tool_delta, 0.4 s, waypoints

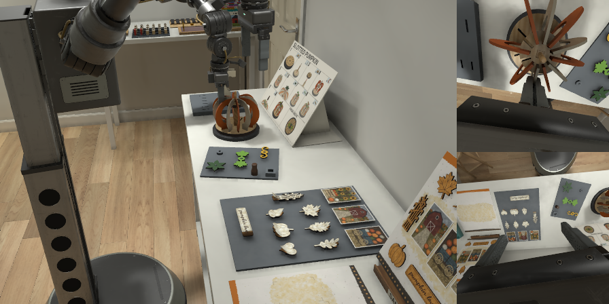R 55 341 1092, 0 100 0, -29 0 96, 110. L -43 655 1584, 0 100 0, 13 0 -99, 3. Base. Camera 783, -1 48 88, 100 2 0

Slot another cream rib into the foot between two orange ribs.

R500500500 L501500502500500500514 B500500500
